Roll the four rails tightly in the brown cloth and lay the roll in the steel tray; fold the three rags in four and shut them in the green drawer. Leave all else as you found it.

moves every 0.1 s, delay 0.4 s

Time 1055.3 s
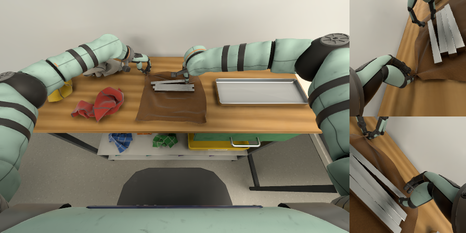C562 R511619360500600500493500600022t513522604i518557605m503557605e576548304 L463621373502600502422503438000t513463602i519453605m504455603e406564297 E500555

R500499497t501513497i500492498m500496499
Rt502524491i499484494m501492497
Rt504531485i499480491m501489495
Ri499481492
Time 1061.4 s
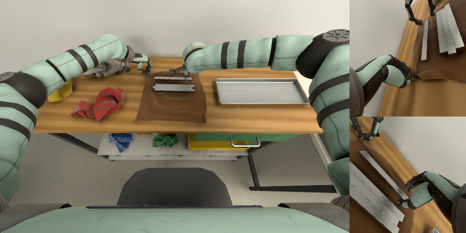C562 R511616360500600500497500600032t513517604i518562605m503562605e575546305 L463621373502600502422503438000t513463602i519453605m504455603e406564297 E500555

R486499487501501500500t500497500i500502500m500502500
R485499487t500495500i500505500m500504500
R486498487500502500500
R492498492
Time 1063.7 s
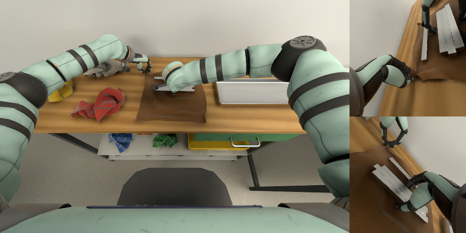C562 R498622349500600503503497600047t512510604i518569605m503569605e564550306 L463621373502600502422503438000t513463602i519453605m504455603e407564297 E500555

Rm500498500
Rt500503500i500497500m500499500
Rt501514498i500490499m500496500
Rt502526493i499483496m500492498
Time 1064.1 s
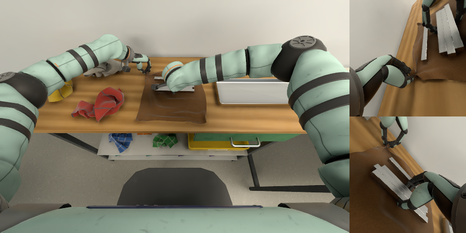C562 R498622349500600503503497600037t513516604i518565605m503566605e564550306 L463621373502600502422503438000t513463602i519453605m504455603e407564297 E500555

Rt503532489i499479494m500490497
Rm500490497
Rt503531489i499478494m501489497
hold
Ri500478494
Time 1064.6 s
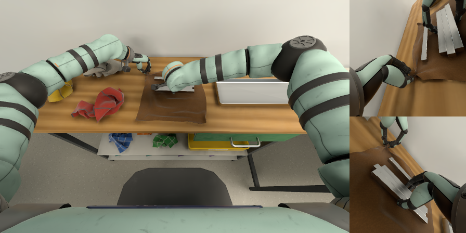C562 R498622349500600503503497600035t513517604i518564605m503565605e564550306 L463621373502600502422503438000t513463602i519453605m504455603e407564297 E500555

Rm500489497
hold
hold
hold
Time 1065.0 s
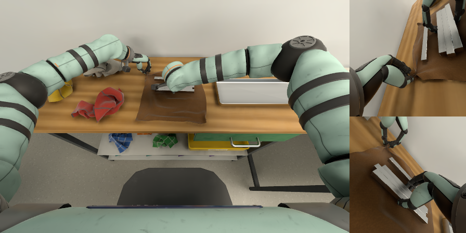C562 R498622349500600503503497600034t513518604i517564605m504564605e564550306 L463621373502600502422503438000t513463602i519453605m504455603e407564297 E500555

hold
hold
hold
hold
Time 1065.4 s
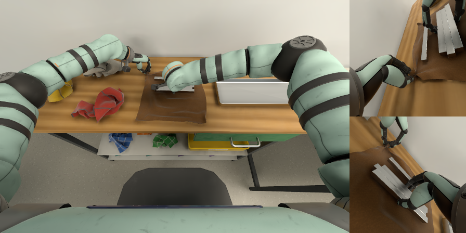C562 R498622349500600503504497600034t513517604i518564605m503564605e564550306 L463621373502600502422503438000t513463602i519453605m504455603e407564297 E500555

hold
hold
hold
hold
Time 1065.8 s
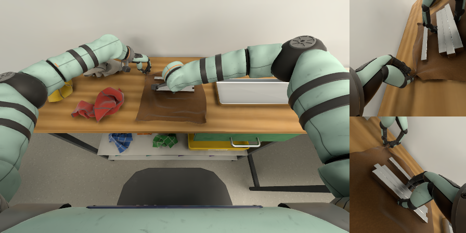C562 R498622349500600503504497600034t513517604i518564605m503564605e564550306 L463621373502600502422503438000t513463602i519453605m504455603e407564297 E500555

hold
hold
hold
hold
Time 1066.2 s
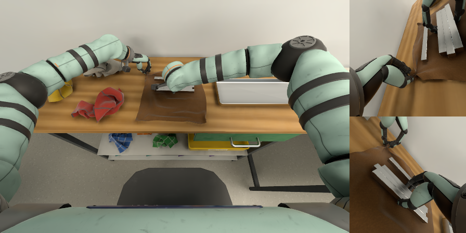C562 R498622349500600503504497600034t513517604i518564605m503564605e564550306 L463621373502600502422503438000t513463602i519453605m504455603e407564297 E500555

hold
hold
hold
hold
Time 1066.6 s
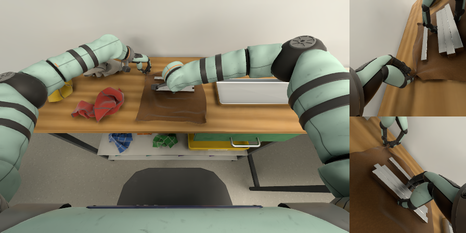C562 R498622349500600503504497600034t513517604i518564605m503564605e564550306 L463621373502600502422503438000t513463602i519453605m504455603e407564297 E500555

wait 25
R500497498
R500496498
hold
R501495498
R501495495
R500495493
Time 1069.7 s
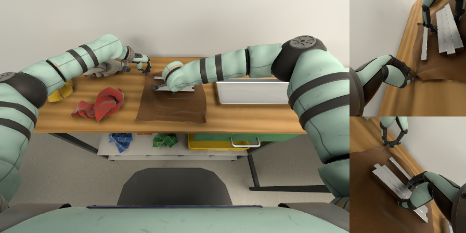C562 R498622349500600503504497600034t513517604i518564605m503564605e564550306 L463621373502600502422503438000t513463602i519453605m504455603e407564297 E500555

R500496493
R500496493
R500496492
R500496492
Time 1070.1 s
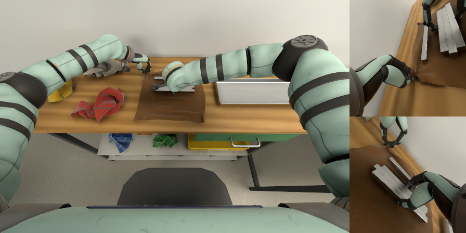C562 R498621348500600503503497600034t513517604i518563605m503564605e565550306 L463621373502600502422503438000t513463602i519453605m504455603e407564297 E500555

R500496492
R500496492
R500496493
R500496493e500496500
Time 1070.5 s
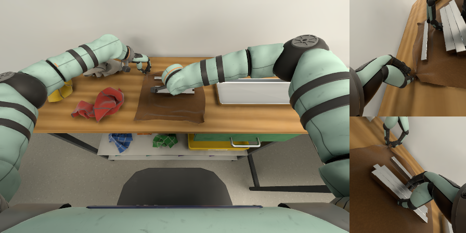C562 R498621345500600503503497600034t513517604i518563605m503564605e565550306 L463621373502600502422503438000t513463602i519453605m504455603e407564297 E500555

R500497495e499497500
R500498497t503534487i499477493m500487497e499500500
R501499498e500501500
R501499498
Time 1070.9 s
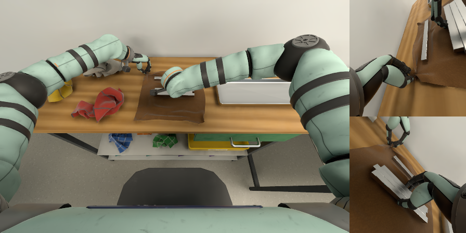C562 R497621342500600503503497600034t513517604i518563605m503564605e565549306 L463621373502600502422503438000t513463602i519453605m504455603e407564297 E500555

hold
hold
hold
hold
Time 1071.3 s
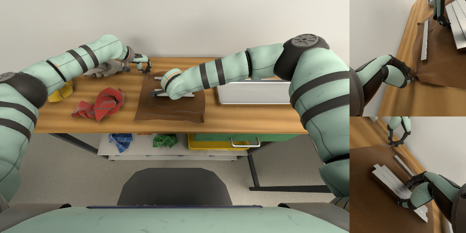C562 R497622341500600503503497600034t513517604i519563605m503564605e565549306 L463621373502600502422503438000t513463602i519453605m504455603e407564297 E500555

R501499498
hold
hold
hold
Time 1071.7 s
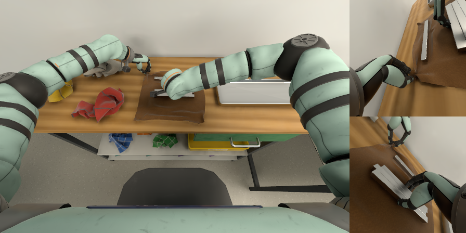C562 R497622342500600503503497600033t513517604i519563605m503564605e565549306 L463621373502600502422503437000t513463602i519453605m504455603e407565297 E500555

hold
hold
Rt503529490i498480495m500489497
Rt501513498i499491499m500495499
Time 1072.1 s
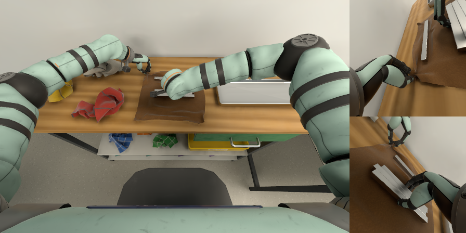C562 R497622341500600503503497600033t513517604i519563605m503564605e565549306 L463621373502600502422503438000t513463602i519453605m504455603e407565297 E500555

Rt500499500i501500500m500501500
Rt500499500i501501500
Rt500499500i501501500m500502500
R501499499t500498500i500502500m500502500
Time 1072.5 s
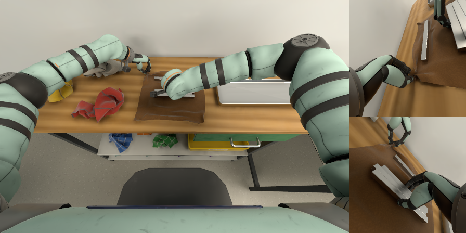C562 R497622341500600503503497600034t513517604i518563605m503564605e565549306 L463621373502600502422503438000t513463602i519453605m504455603e407565297 E500555

Rt500495500i500504500m500504500
Rt500493500i499506500m500505500
Rt500496500i499504500m500502500
Ri499500500m500499500
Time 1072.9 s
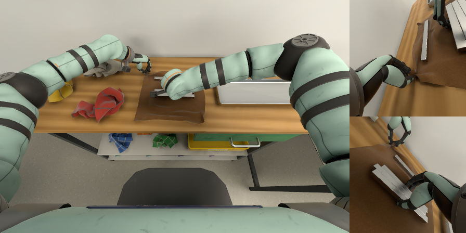C562 R497622341500600503503497600039t513515605i519566605m503566605e565549306 L463621373502600502422503438000t513463602i519453605m504455603e407565297 E500555

Rm500499500
R501495499
R501490498
R500488498
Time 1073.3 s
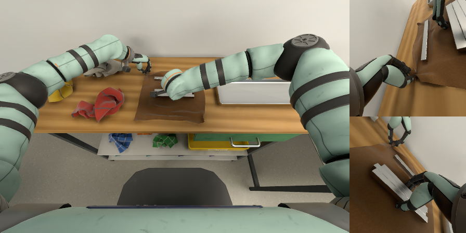C562 R497622341500600503503497600048t513510605i518571606m503570605e565549306 L463621373502600502422503438000t513463602i519453605m504455603e407564297 E500555

R500489499t500501500i500499500m500499500
R501491505t500504500i500498500m500498500
R500494513t500501500i500499500
R500496516499500500500t500504500i500497500
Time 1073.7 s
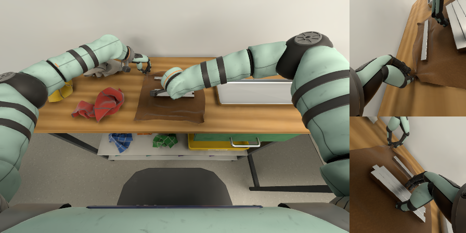C562 R498620341500600503503497600047t513509605i518570606m503569605e565548306 L463621373502600502422503438000t513463602i519453605m504455603e407565297 E500555

R500496516t500513498i500491499m500495499
R500496516t500502500i500497500m500497500
R500496516t500508499i500495499m500496499
R500498515t500497500i500501500m500498500
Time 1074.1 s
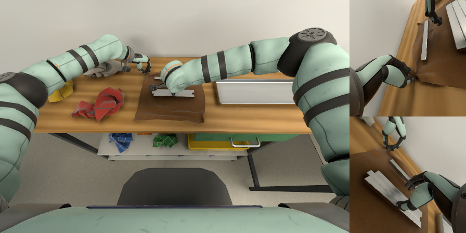C562 R497617345500600503503497600044t513511605i518568606m503568605e565546307 L463621373502600502422503437000t513463602i519453605m504455603e407565297 E500555

R500500514t500499500i500499500
R500501514t500500501
R500502514t500508499i500495500m500498500
R500502513t500502500i500497500m500497500
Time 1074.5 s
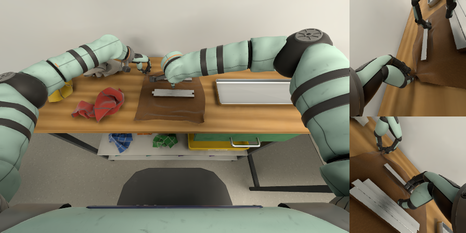C562 R497616354501600502504498600031t513519604i518562605m503563605e564547307 L463621373502600502422503438000t513463602i519453605m504455603e407564297 E500555

R500501513t500508498i500494499m500496499
R500500509t500497500i500501500m500498500
Rt500497501
Ri500502501
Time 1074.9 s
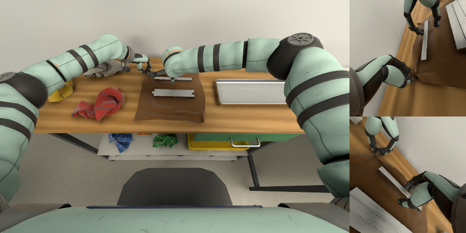C562 R497618360500600502503498600026t513522604i518559605m503561605e561549307 L463621373502600502422503438000t513463602i519453605m504455603e407564297 E500555

hold
Rt500501500i500499500m500499500
R500500499t500504499i500498499
R498503500500501500500t501511498i500493499m500497500
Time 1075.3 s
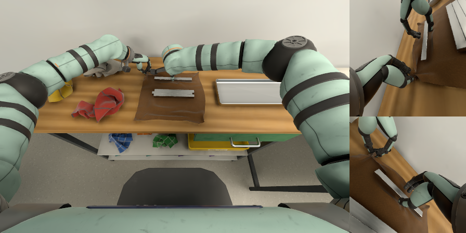C562 R497618363500600502503498600027t513520604i518559605m503559605e560550307 L463621373502600502422503438000t513463602i519453605m504455603e407564297 E500555

R498504500t500501500i500501500m500501500
R500504499t500508498i500495499m500498499
R501504499t499496501i500502501m500500501
R501503499m500499501
R501501499i500502501
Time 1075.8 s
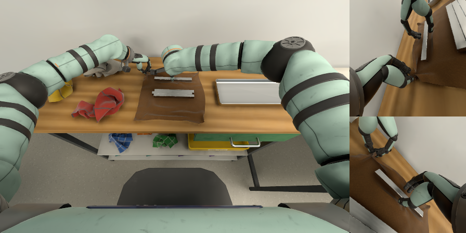C562 R496619363500600502504498600019t513525604i518556605m503558605e558551307 L463621373502600502422503437000t513463602i519453605m504455603e407564297 E500555

hold
hold
Rt500505500i500494500m500495500
Rm500494500
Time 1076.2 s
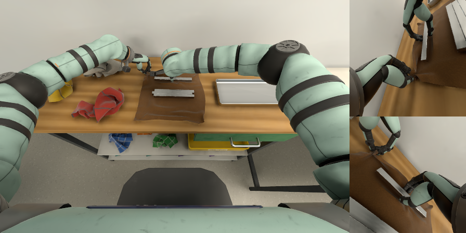C562 R496622363500600502504498600021t512523604i518557606m503557606e558553306 L463621373502600502422503438000t513463602i519453605m504455603e407564297 E500555

Rt500505500i500493500m500494500
Rt500505500i500499499m500494499
Rt500502499i500497499m500498499
Rt501512496i499491497m500495498
Rt503521491i499485494m501492496
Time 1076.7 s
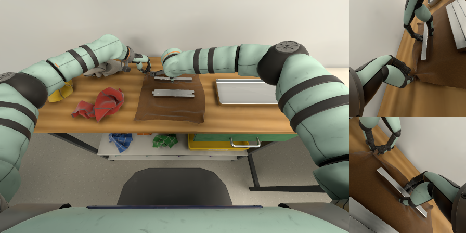C562 R496622363500600502504498600016t512525605i518554606m503554606e558553306 L463621373502600502422503438000t513463602i519453605m504455603e407564297 E500555

Rt503526489i499482493m501490496
hold
hold
hold
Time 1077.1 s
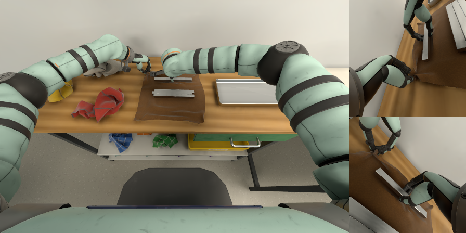C562 R496622363500600502504498600011t512527604i518550605m503551606e558553306 L463621373502600502422503438000t513463602i519453605m504455603e407564297 E500555

hold
R500496498e499496500
R500493498
R501492498
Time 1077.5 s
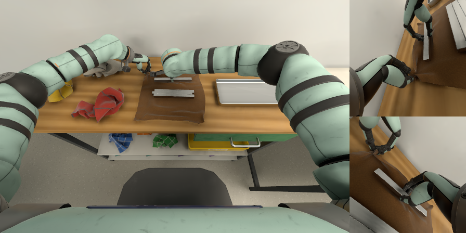C562 R496622363500600502504498600009t512528604i520549605m504550606e558553306 L463621373502600502422503438000t513463602i519453605m504455603e407564297 E500555

R501491497
R501490493
R502489489t505526489m500490495
R502489488
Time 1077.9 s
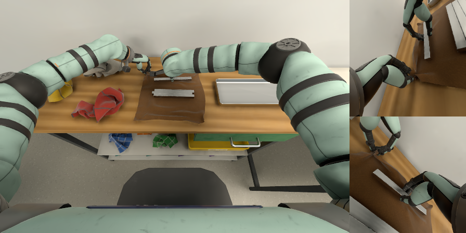C562 R496621363501600502504498600009t512528604i520549605m504551606e558551307 L463621373502600502422503438000t513463602i519453605m504455603e407564297 E500555

R502490487
R501493486
R501497484
R501498483
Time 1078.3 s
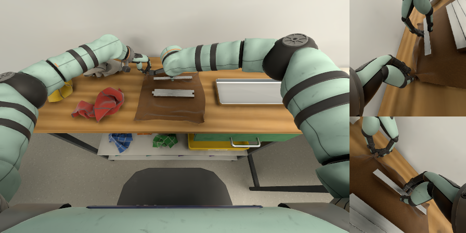C562 R496617360500600502504498600009t512528604i520549605m504551606e560549307 L463621373502600502422503438000t513463602i519453605m504455603e407564297 E500555

R502498483
R501498483
R501498483499499500500
R501498484
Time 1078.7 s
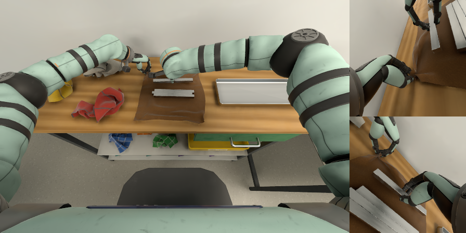C562 R496615355500600502504498600009t512528604i520549605m504551606e563547307 L463621373502600502422503438000t513463602i519453605m504455603e407564297 E500555

R501498484
R501498483e501496500
R502498484e501496500
R501498490500500500500e501499500
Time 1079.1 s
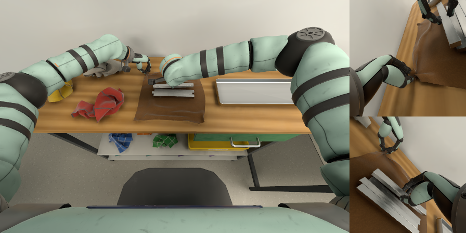C562 R497616347500600502504498600009t512528604i520549605m504550606e565546307 L463621373502600502422503438000t513463602i519453605m504455603e407564297 E500555

Re500501500
Rt505526488i497483492
hold
hold
